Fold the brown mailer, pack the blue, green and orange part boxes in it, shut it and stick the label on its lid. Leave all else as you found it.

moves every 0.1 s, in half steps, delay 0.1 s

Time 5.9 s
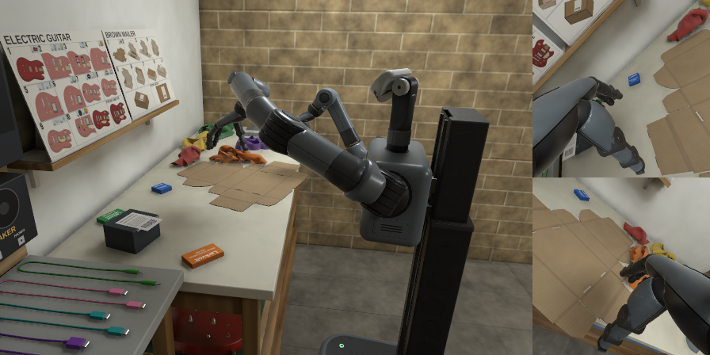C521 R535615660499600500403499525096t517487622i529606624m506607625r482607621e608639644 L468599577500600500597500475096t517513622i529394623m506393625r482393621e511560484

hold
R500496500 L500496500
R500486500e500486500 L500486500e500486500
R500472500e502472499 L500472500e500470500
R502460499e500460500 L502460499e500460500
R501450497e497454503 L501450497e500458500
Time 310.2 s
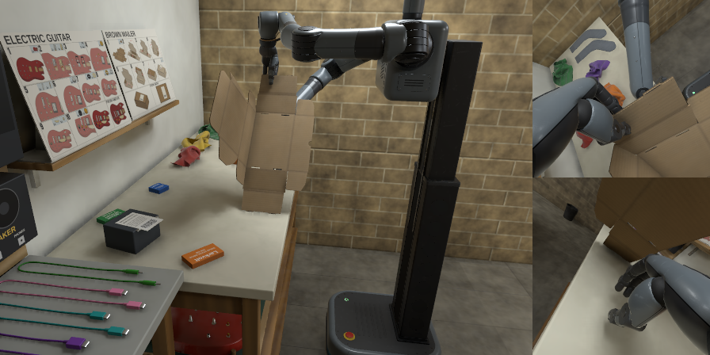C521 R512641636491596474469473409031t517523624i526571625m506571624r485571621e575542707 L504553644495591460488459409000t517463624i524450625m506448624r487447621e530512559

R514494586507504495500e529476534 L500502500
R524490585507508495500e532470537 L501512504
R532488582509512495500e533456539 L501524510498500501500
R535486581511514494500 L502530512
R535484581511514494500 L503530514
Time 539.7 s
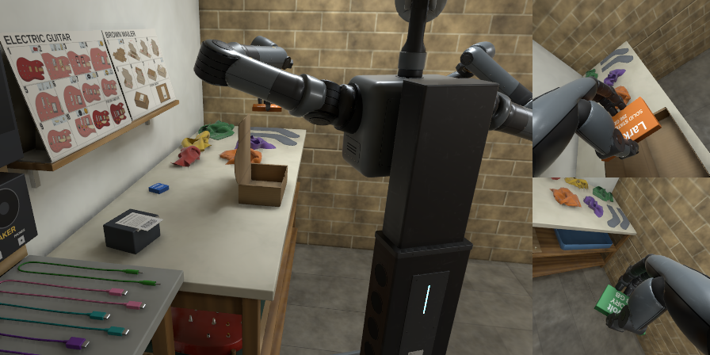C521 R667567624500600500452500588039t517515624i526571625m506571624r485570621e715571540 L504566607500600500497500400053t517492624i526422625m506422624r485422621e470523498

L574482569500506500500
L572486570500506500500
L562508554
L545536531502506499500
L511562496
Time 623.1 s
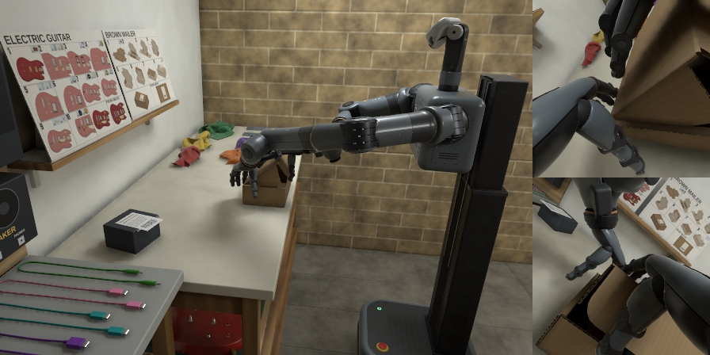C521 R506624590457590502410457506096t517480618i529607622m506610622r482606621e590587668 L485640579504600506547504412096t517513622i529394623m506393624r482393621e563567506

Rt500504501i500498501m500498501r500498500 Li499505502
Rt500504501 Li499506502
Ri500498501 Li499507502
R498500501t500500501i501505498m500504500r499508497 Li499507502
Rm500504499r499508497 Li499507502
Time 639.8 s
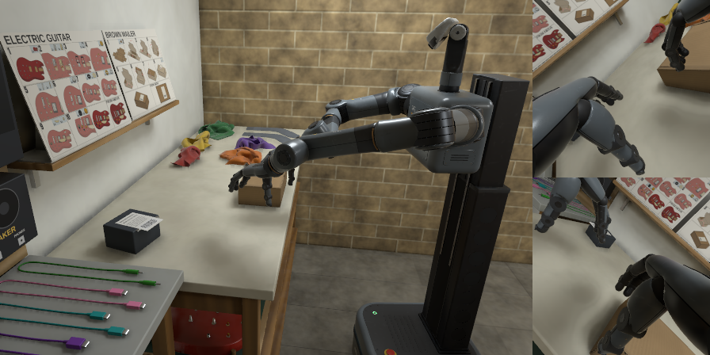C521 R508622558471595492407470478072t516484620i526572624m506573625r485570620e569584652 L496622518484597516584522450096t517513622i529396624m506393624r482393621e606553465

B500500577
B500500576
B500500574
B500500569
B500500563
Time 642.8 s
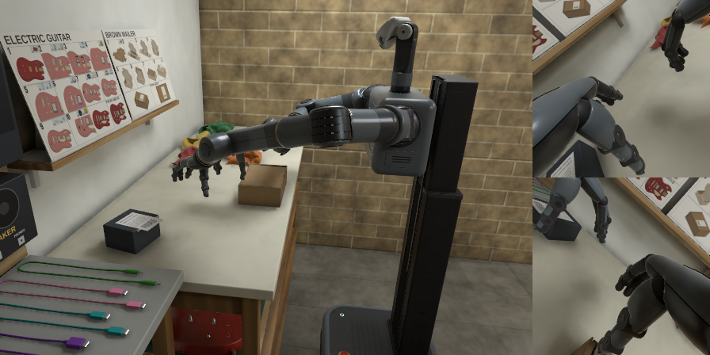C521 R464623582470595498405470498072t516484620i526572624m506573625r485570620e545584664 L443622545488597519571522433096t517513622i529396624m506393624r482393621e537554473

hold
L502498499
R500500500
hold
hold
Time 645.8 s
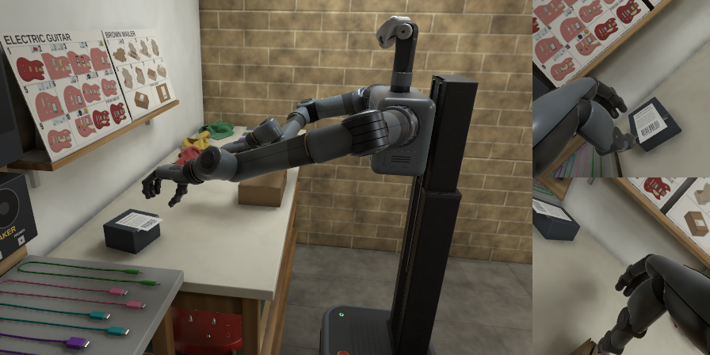C521 R464622581470595498405470498072t516484620i526572624m506573625r485570620e545584663 L434611494460590515584543468038t517481624i526426625m506426625r485425621e557557457

hold
hold
hold
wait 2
L502498499
hold
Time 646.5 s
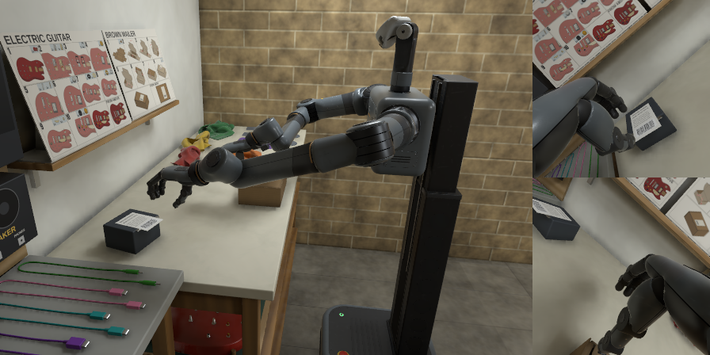C521 R464622581470595498405470498072t516484620i526572624m506573625r485570620e545584663 L435612495459590516584544468038t517481624i526426625m506426625r485425621e558558456

L502498499
hold
hold
L486536507501500504500
L471572515502502506500
L466590512502502506500
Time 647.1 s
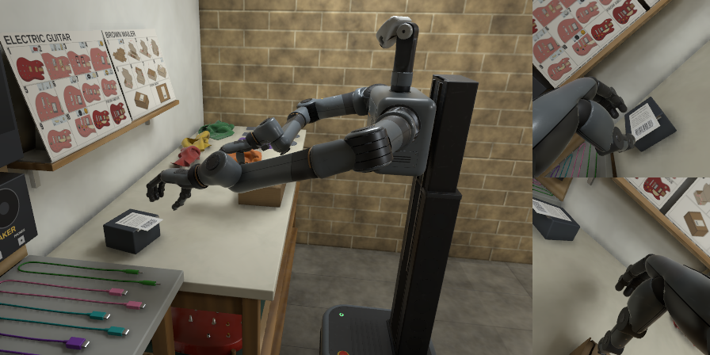C521 R464622581470595498405470498072t516484620i526572624m506573625r485570620e545584663 L433620497458589516583545468038t517481624i526426625m506426625r485426621e556566457

L465580510503500508500
L468560511503500508500
L467536514503500508500
L463518515
L461506516501500504500
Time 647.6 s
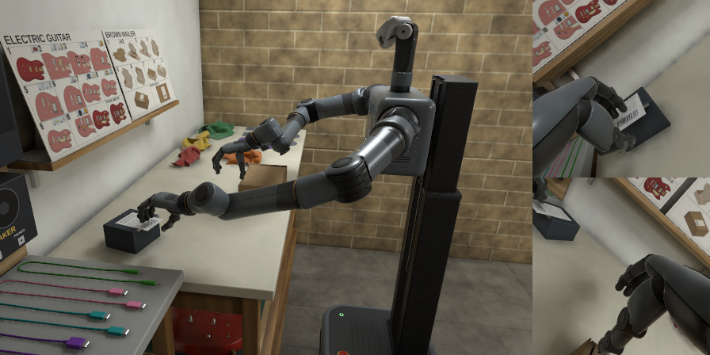C521 R464622581470595498405470498072t516484620i526572624m506573625r485570620e545584663 L423634501453586519580551468038t517481624i526426625m506426625r485426621e548583465

L465488515
L474478511
L487482505
L496494501
L500498500
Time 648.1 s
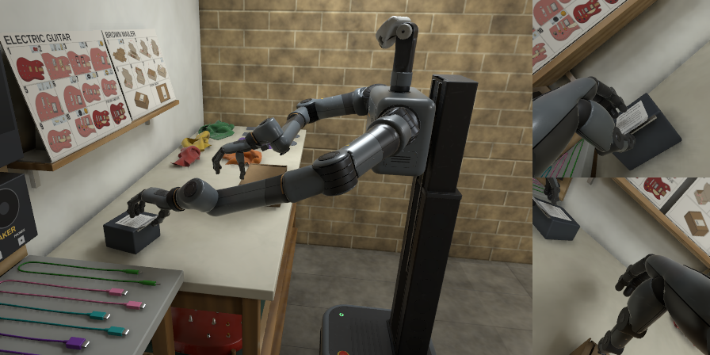C521 R464622581470595498405470498072t516484620i526572624m506573625r485570620e545584663 L417631503452586519580552469038t517481624i526426625m506426625r485426621e543581469

hold
Lt500497500i500504500m500503500r500503500
Lt500495500i499506500m500506500r500505500
Lt500495500i499506500r500505500
Lt500495500i499506500m500506500r500505500
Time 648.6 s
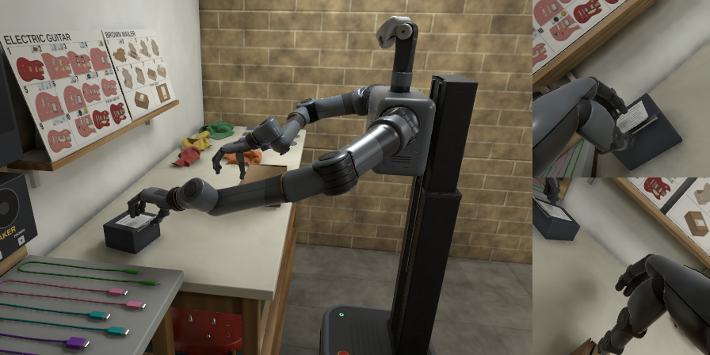C521 R464622581470595498405470498072t516484620i526572624m506573625r485570620e545584663 L417631503452586519580552469029t517477624i526431625m506431625r485430621e543581468

Lt500496500i499506500m500506500r500505500
Lt500496500i499506500m500506500r500505500
Lt500496500i499507500m500506500r500505500
Lt500496500i499507500m500506500r500505500
Lt500496500i499507500m500506500r500505500
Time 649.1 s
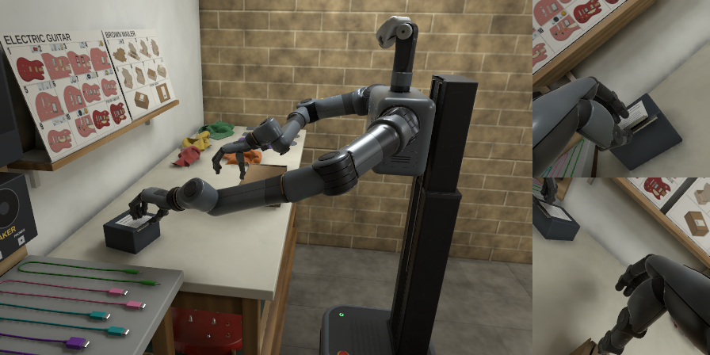C521 R464622581470595498405470498072t516484620i526572624m506573625r485570620e545584663 L417631503452586519580552469015t517471624i525440625m506439625r486437621e543581468

Lt500495500i499507500m500506500r500506500
Lt500495500i499506499m500506499r500506500
Lt500495500m500506499r501506500
Lt500495500m500504500r501506500
Lt500495500
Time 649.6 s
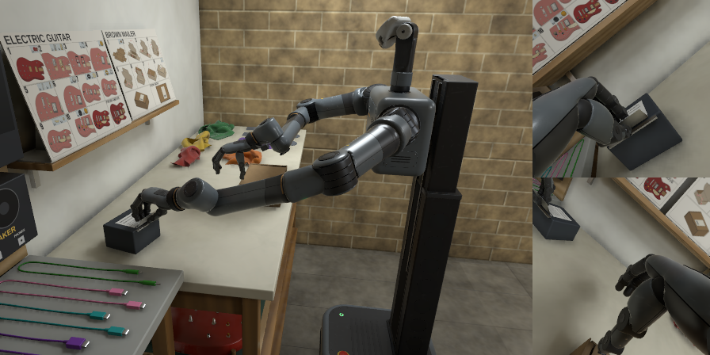C521 R464622581470595498405470498072t516484620i526572624m506573625r485570620e545584663 L417631503452586519580552469000t517465624i524448624m506448624r487446621e543581468

Lt500494500
Lt500494500
Lt501495498i500503499m500503499r500505500
Lt501490496i499507498m500505498r500502499
Lt502487495i499509497m500506497r500503498
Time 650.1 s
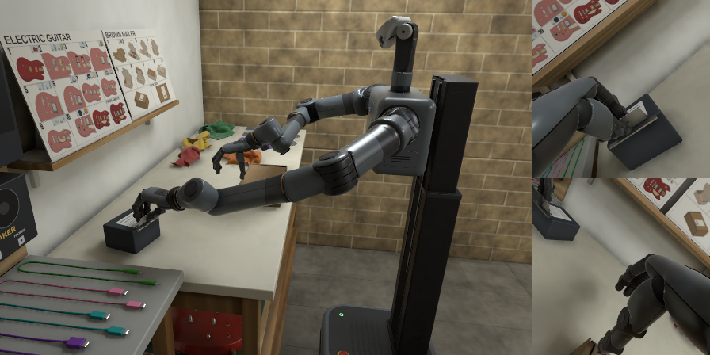C521 R464622581470595498405470498072t516484620i526572624m506573625r485570620e545584663 L417631503452586519580552469000t517463624i524448625m506449625r487450622e543580468

Lt502486495i499507497r500503499
Lt502485495i499507497r500502499
R511486519501496497500t501512504i502525501m500523500r498527501 L498488501m500505498
R529464551502488493500 L495466504r500502499
R542448576503484490500r498521500 L491448505r500501500
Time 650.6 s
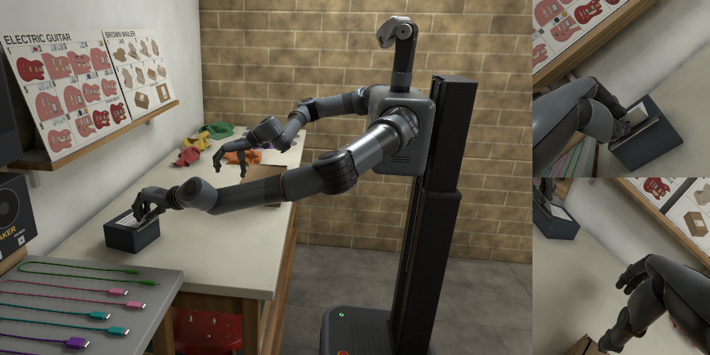C521 R467619586472596498404472494081t517492623i528591626m506590626r484590622e548582669 L416628503452586519580552469000t517461624i524449624m506449625r487452620e543578468

R549444582503482490500m500507499r499507499 L489442506501500504500
R548442581502480489500t500502500r500502500e562436578 L491440505503500508500
R545442577504480488500 L496434499504500511500
R545448579504480488500 L512434510505498513500
R549458584504480488500 L537444531504498511500
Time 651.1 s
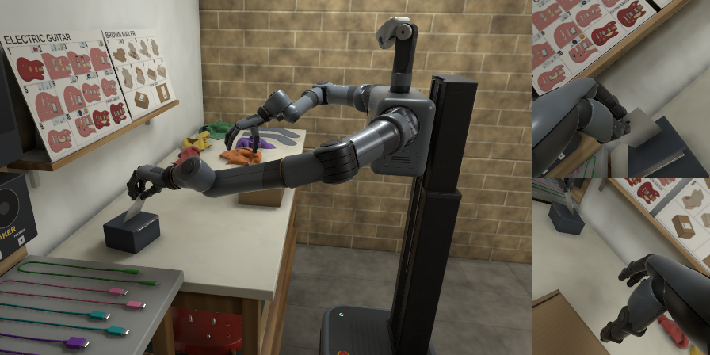C521 R480604608481598497405481475083t517497623i528597625m506597625r483597621e566566690 L415611505446581521576558471000t517461624i524449624m506449625r487452620e545575466

R553474589504480488500 L554460551503496508500
R554492591503480486500 L561480569502496506500e536556487
R553508594503478486500 L563498580501496502500e528554496
R552514592503478486500 L561504582500494500500e523556505
R554516591503478486500 L563504581501494502500e518552508
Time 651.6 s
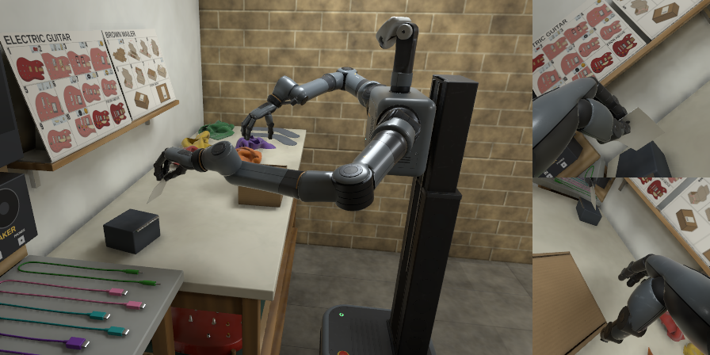C521 R496602633493600498410493456083t517497623i528597625m506597625r483597621e593552699 L431605524441579519575562475000t517461624i524449624m506449625r487452620e554590463

R555516593504478488500 L566502583501496502500e512542510
R541512572503484490500 L564502583500496500500
R518504534 L563502581500494500500
R503502508501498497500 L563504581500494500500
L561504582500496500500
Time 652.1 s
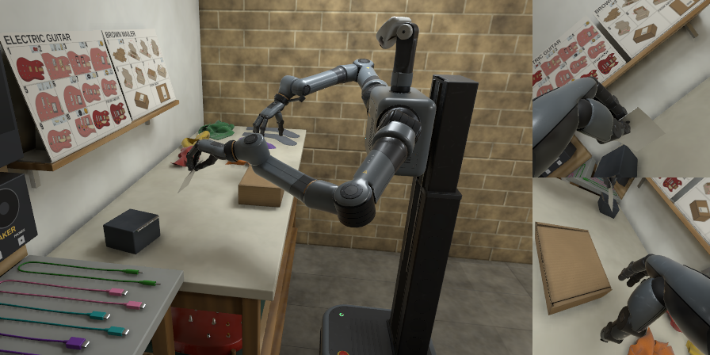C521 R504605647499600500416499446083t517497623i528597625m506597625r483597621e605546699 L449606547439578516575563479000t517461624i524449624m506449625r487452620e556602468

L563502581500496500500e488534536
L564502583500494500500e483532540
L564502583500494500500e481534547
L564502583500496500500e481534554
L563502581500496500500e479532561
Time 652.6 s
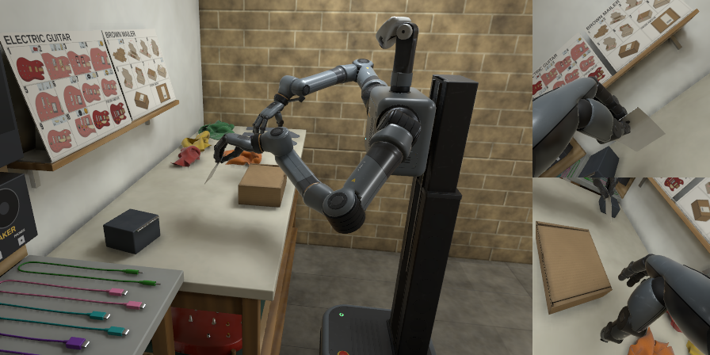C521 R504605647500600500416500446083t517497623i528597625m506597625r483597621e604546699 L467606570438577513576563483000t517461624i524449624m506449625r487452620e551612480

L563502581500494500500e477532568
L564502583500494500500e478528574
L564502583500496500500e481524577
L563502581500496500500e485522582
R500500500 L563502581500494500500e486518586
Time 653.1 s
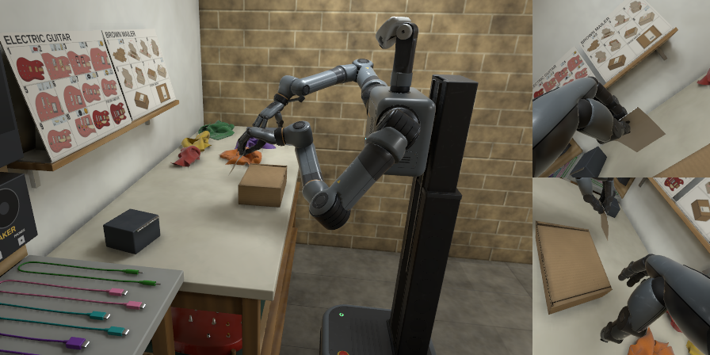C521 R504605647500600500416500446083t517497623i528597625m506597625r483597621e604546699 L485606592437577510576564487000t517461624i524449624m506449625r487452620e546619501

L563502581500494500500e489512589
L563502581500496500500e494508591
L550500563500496500500
L523500530
hold
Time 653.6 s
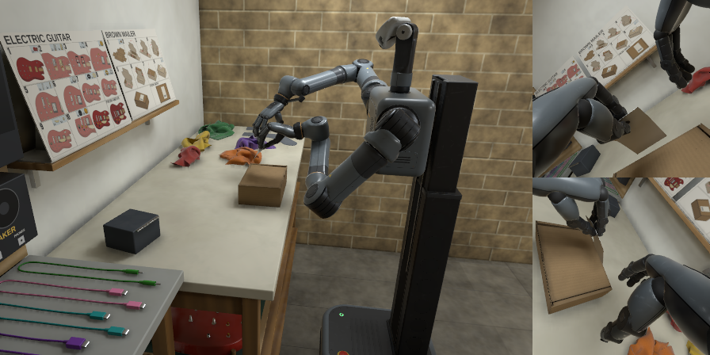C521 R504605648500600500416500446083t517497623i528597625m506597625r483597621e604546699 L498607610436577507576564491000t517461624i524449624m506449625r487452620e545621521

hold
hold
hold
hold
R501500502
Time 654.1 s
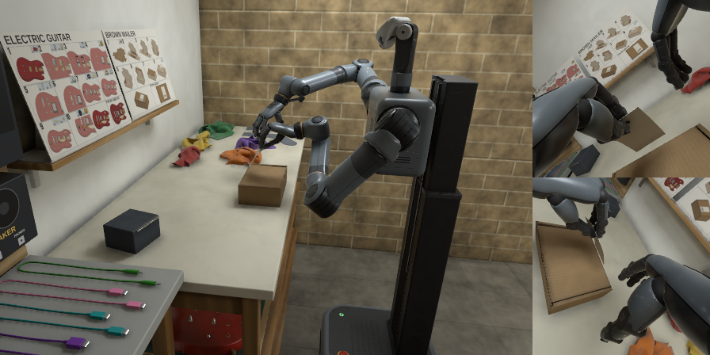C521 R504605647500600500416500446083t517497623i528597625m506597625r483597621e604546699 L498607610436577508576564490000t517461624i524449624m506449625r487452620e545621521

hold
hold
hold
hold
R495516493502492499500 L502522506
R490530484502482499500 L503542509
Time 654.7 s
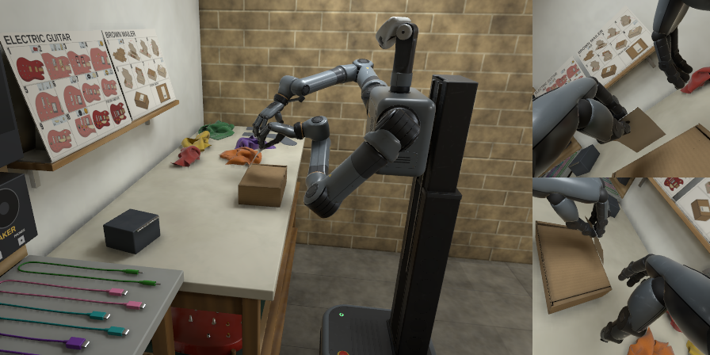C521 R504605647499600500416500445083t517497623i528597625m506597625r483597621e603547699 L498607610436577508576564490000t517461624i524449624m506449625r487452620e545622521

R485534482501480497500 L508550506
R486534484502480499500 L515550501
R488534483502480499500 L516548498e513508483
R487532481504480499500 L518548496t502487495i499508497m500506497r500501500e511508483
R487532481504480499500 L516548496e514510485
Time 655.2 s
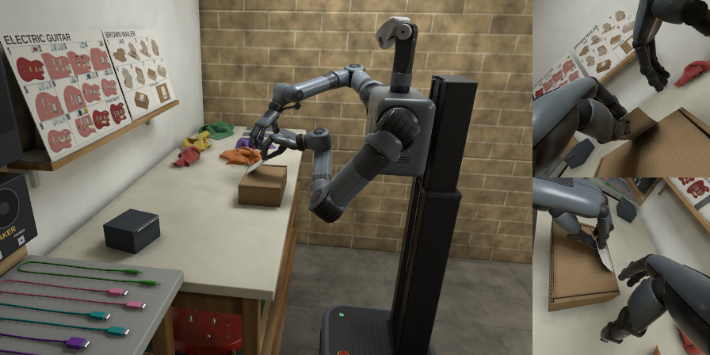C521 R500615643501600502429502430083t517497623i528597625m506597625r483597621e593554700 L502621611436576508576564490000t517461624i524449624m506449625r487452620e549625517

R488530483502482499500 L512546498
R492518490500488500500 L508528499
hold
hold
hold
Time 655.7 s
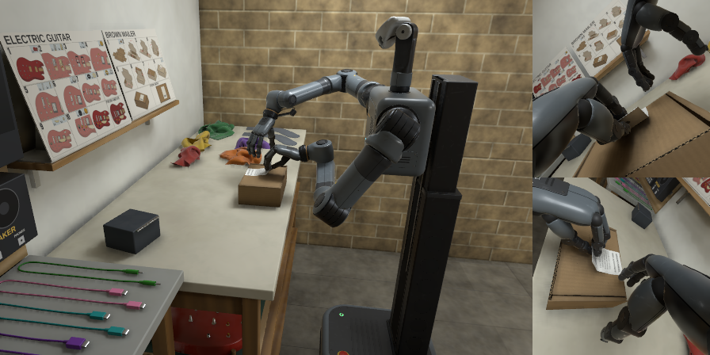C521 R498620640501600504437503422083t517497623i528597625m506597625r483597621e589557699 L504628610436577508576564490000t517462623i524450624m506450625r487453620e551626516

R500500500 L500500500
hold
hold
R499500498
hold
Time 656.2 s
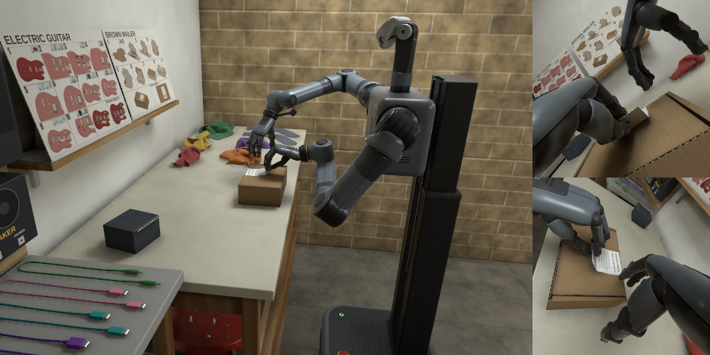C521 R498620640501600504437503423083t517497623i528597625m506597625r483597621e589557699 L504628610436577508576564490000t517462623i524450624m506450625r487453620e551626516

hold
hold
L511500500
L520500501
L524498502
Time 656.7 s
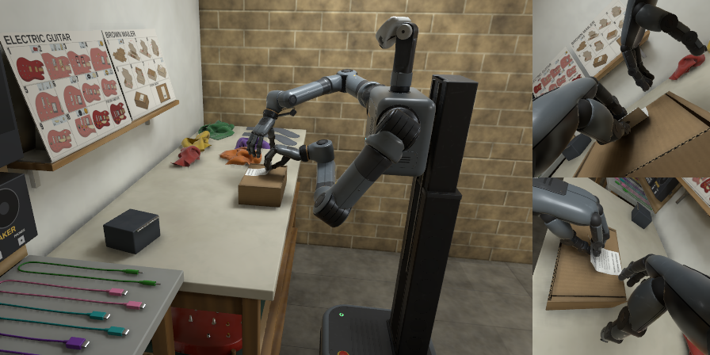C521 R498620640501600504437503423083t517497623i528597625m506597625r483597621e589557699 L506629610436577508576564490000t517462623i524450624m506450625r487453620e552627516

R500498500 L522500503
L513500502
hold
R500500500
hold
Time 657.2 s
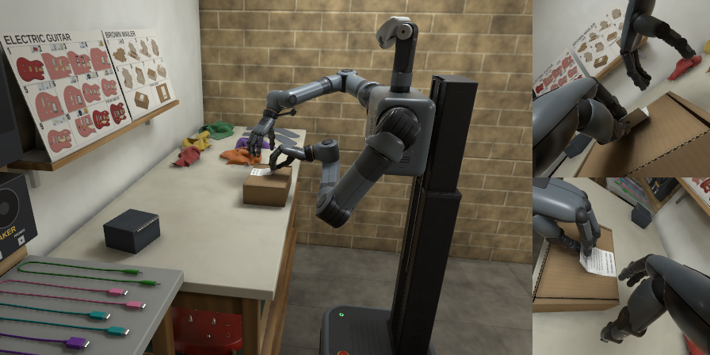C521 R498620640501600504437503423083t517497623i528597625m506597625r483597621e589557699 L509628611436577508576564490000t517462623i524450624m506450625r487453620e553628517

R508502499
R540516492
R569530484500496500500
R562534484
R537536491
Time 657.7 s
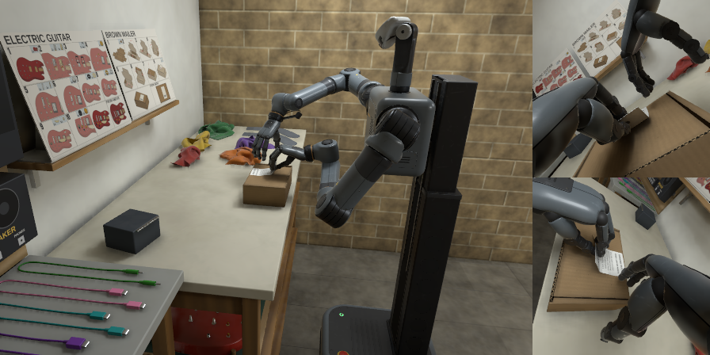C521 R508624638501600504438503422083t517497623i528597625m506597625r483597621e596555700 L509628611436577508576564490000t517462623i524450624m506450625r487453620e553628517

R514534497
R504528499 L498500501
R502516499 L490488501500502500500
L480476503
Rm500501500 L472474504500502500500
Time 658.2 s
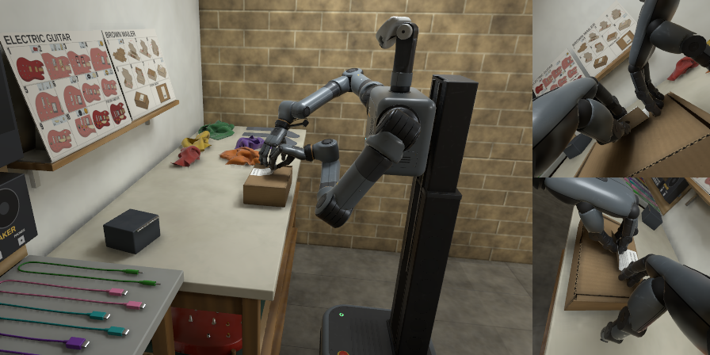C521 R511630637499600503438502422083t517497623i528597625m506596624r483597621e596556701 L508626611436576508576564490000t517462623i524450624m506450625r487453620e552627517

L469476503e480488503
L471474502e480486503
Rm500501501 L472474504
L472474506
L476474504
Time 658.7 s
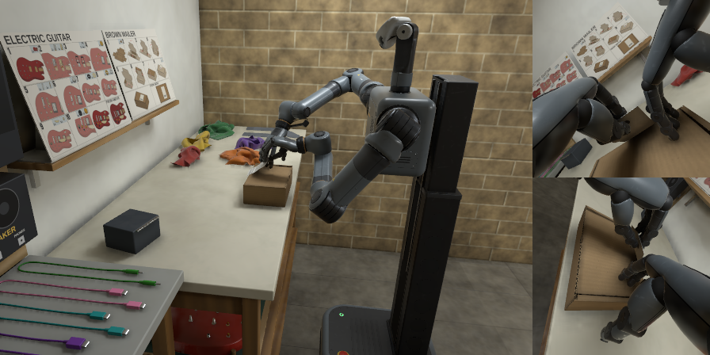C521 R511630637499600503438502422083t517497623i528597625m506596624r483597621e597556701 L500619612436577509576564489000t517462623i524449624m506450625r487453620e548624519

Rm500501502 L485484501
hold
Rm500502502
hold
L498500501
hold
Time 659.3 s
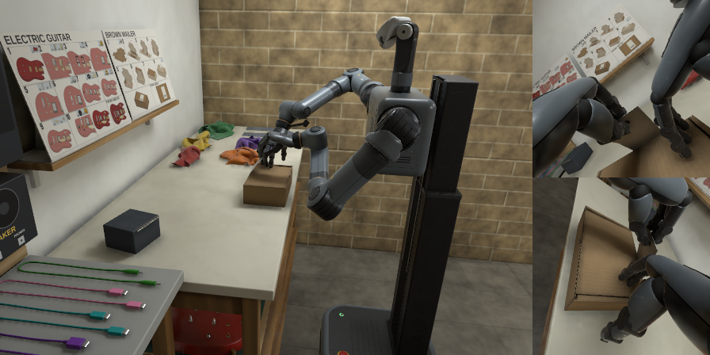C521 R511630637499600503438502422083t517497623i528597625m506596625r483597621e597556701 L498616612436577509576564489000t517462623i524449624m506450625r487453620e547623519

hold
Rm500503500 L496502501
hold
hold
hold
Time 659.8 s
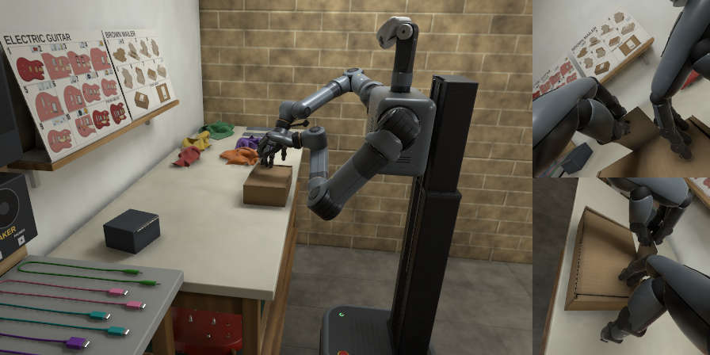C521 R511630637499600503438502422083t517497623i528597625m506597625r483597621e597556701 L497617613436577509576564489000t517462623i524449624m506450625r487453620e547623520

L510484499
L521470499
L532476499
Rm500503501 L537492497e504504505
L539508497e506506500
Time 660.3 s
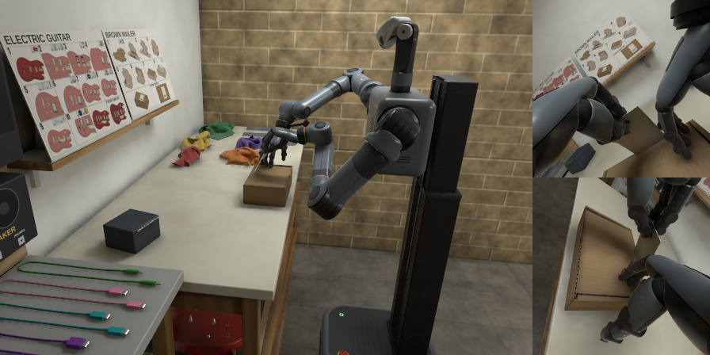C521 R511630637499600503438502422083t517497623i528597625m506597624r483597621e597556701 L504612612436576509576564489000t517462623i524449624m506450625r487453620e547623521

L533520497
L525532498
L518540498
Rm500504500 L515542499
L514544497
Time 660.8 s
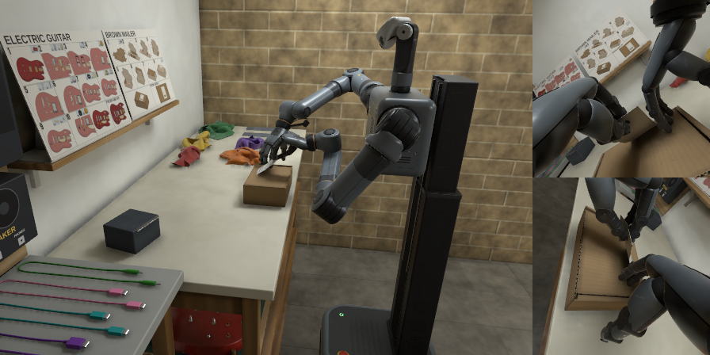C521 R511630637499600503438502422083t517497623i528597625m506597625r483597621e597556701 L511620612436576509576565489000t517462623i524449624m506450625r487453620e551627519

L511544496
L510540499e509504488
L506524500e502500493
Rm500503501 L500510500
hold
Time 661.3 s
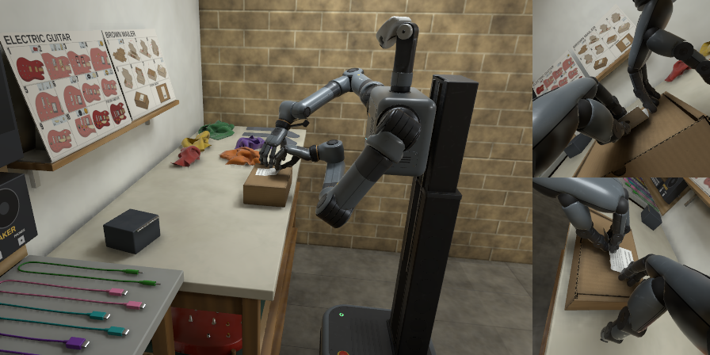C521 R511630637499600503438502422083t517497623i528597625m506597624r483597621e597556701 L514628611436576509576565489000t517462623i524449624m506450625r487453620e553628517

hold
R485488469503510497500
R470472439503520497500e450516492
R464480430501522497500m500499500
R472504440500520500500
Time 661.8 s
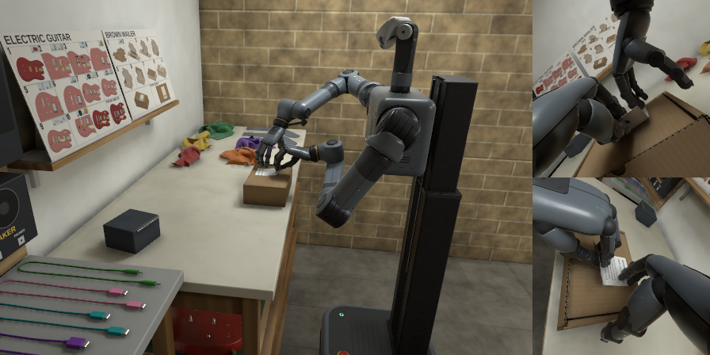C521 R506627627502600504429504429085t517497623i528597625m506600625r483597621e588559699 L513629611436577509576564489000t517462623i524449624m506450625r487453620e553628517

R485520465m500497499
R498526488 Lt501488496i499508497r500501500
R501518497
hold
hold
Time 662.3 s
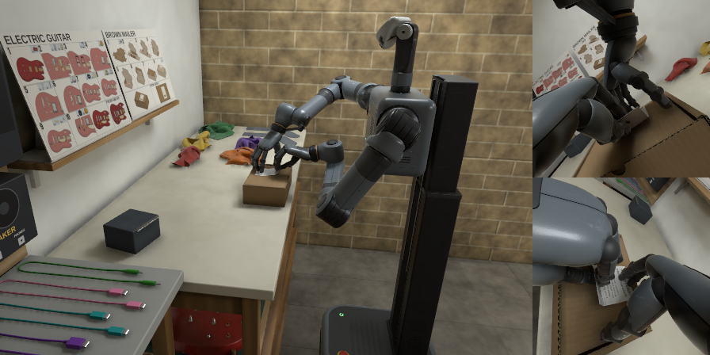C521 R504630622500600503426502433083t517497623i528597625m506596624r483597621e584564698 L514628611436576509576564489000t517462623i524450625m506450625r487454620e553628517

Rm500501501 Lt501491498i500506498m500504498
L500500500t500497499i500502499m500501499
Rm500501502 Lt500501500i500499500m500499500r500499500
Li500498500m500498500r500498500
Lt500502500i500498500m500498500r500497500
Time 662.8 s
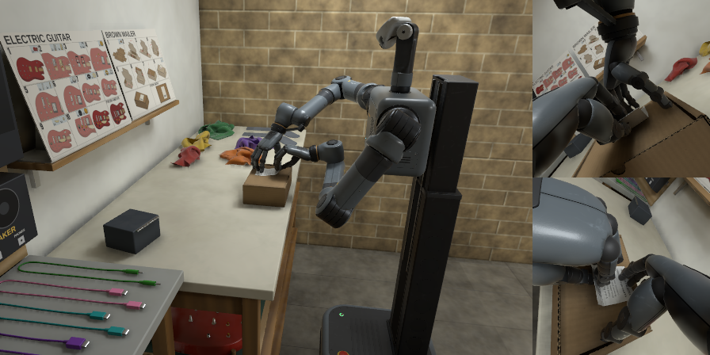C521 R504630622499600503426502433083t517497623i528597625m506596625r483597621e584564698 L514628611436576509576564489000t516463624i524449625m506449625r487453620e553628517

Rm500502501 Lt500502500i500497500m500497500r500497500
Lt500506500i501493500m500493500r499492500
Lt501511499i501488500m500488500r499488500
Lt501512499r499490500
Rm500503501 Lt501510499r499490501
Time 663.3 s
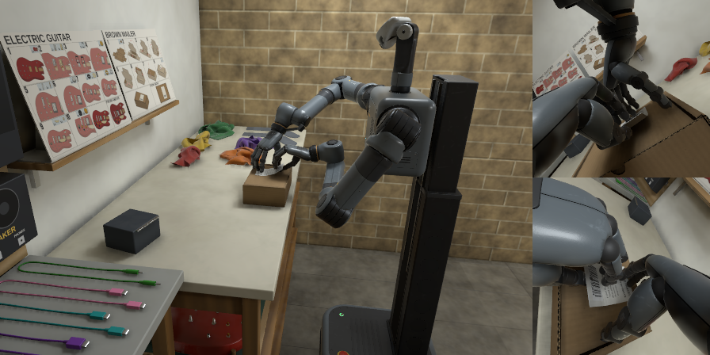C521 R504630622499600503426502433083t517497623i528597625m506596625r483597621e584564698 L514629611436576509576564489018t517472623i525438624m506438625r486441620e553628517

Lt500508500
hold
Rm500504500 Lt500503500
Rm500505500 Lt500499501
Lt500494501
